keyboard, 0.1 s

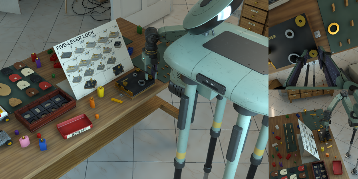R 85 1097 1490, 0 100 0, 91 0 42, 31. Base. Camera 1960, 0 63 78, 100 0 0

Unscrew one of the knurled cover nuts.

> e12
